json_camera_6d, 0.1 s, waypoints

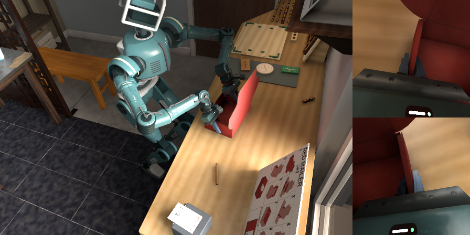R 219 62 1449, 47 79 39, -55 61 -57, 13. L 344 -95 1566, 52 73 44, -54 68 -49, 14. Base. Camera 1145, -10 -68 -73
{"right": {"position": [0.219, 0.062, 1.449], "rotation": [0.690, -0.061, -0.722, -0.547, 0.609, -0.574], "gripper": 0.013}, "left": {"position": [0.344, -0.095, 1.566], "rotation": [0.660, -0.017, -0.751, -0.541, 0.683, -0.491], "gripper": 0.014}, "base": [0.000, 0.000, 0.000]}

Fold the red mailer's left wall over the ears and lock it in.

{"right": {"position": [0.219, 0.071, 1.454], "rotation": [0.693, -0.062, -0.719, -0.549, 0.600, -0.581], "gripper": 0.012}, "left": {"position": [0.348, -0.095, 1.572], "rotation": [0.674, 0.002, -0.739, -0.529, 0.700, -0.480], "gripper": 0.012}, "base": [0.000, 0.000, 0.001]}
